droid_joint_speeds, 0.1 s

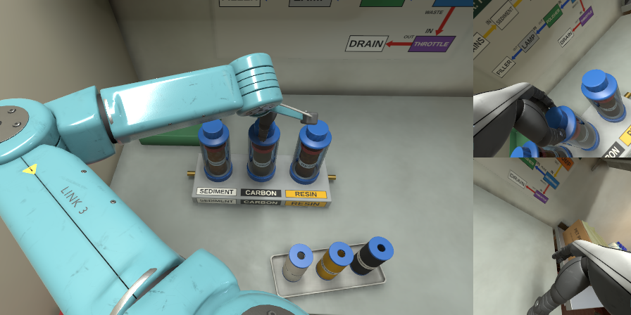R joints 96 37 -89 124 54 -89 87, 460 -105 258, 0 0 -100, 100 0 0, 96, tips 15 -12 123, 21 106 124, 4 106 125. L joints 61 88 -62 124 52 -68 67, 435 427 219, 0 -1 -100, -92 -39 1, 37, tips 14 -21 124, 21 -73 125, 4 -72 125. Torso joints 348. Base. Camera 71 256 671, 48 32 -82, 53 -85 -2

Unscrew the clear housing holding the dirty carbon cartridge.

[0.00, 0.00, 0.00, 0.00, 0.00, 0.00, 0.00, 0.00, 0.000, 0.000, 0.000, 0.000, 0.000, 0.000, 0.000, 0.000, 0.000, 0.30, -0.77, -0.11, -0.21, -0.13, -1.78, 1.73, 0.77, 0.003, 0.021, 0.010, 0.008, -0.009, 0.000, 0.000, 0.000, 0.000, 0.000, 0.000, 0.000, 0.00]
